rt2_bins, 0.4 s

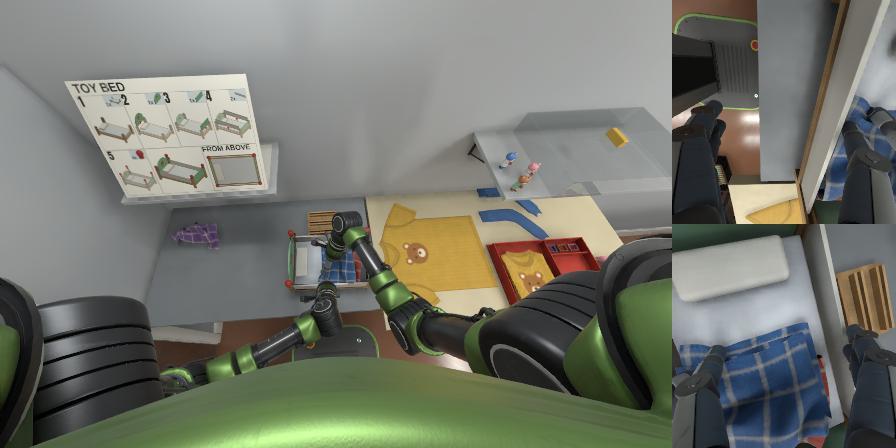R 447 14 85, 26 26 -93, 95 -21 21, 126, tips 0 -75 145, 12 74 146, -12 74 146. L 269 16 72, 7 0 -100, 100 0 7, 126, tips 0 75 146, 12 -74 147, -12 -73 147. Base. Camera 96 -3 975, 47 -3 -88, -6 -100 0

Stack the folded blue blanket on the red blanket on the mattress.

0 128 128 131 128 128 128 0 128 128 128 128 128 128 128 128 128 129 128 140 128 128 128 0 128 129 128 128 128 128 128 128 128 128 128 128
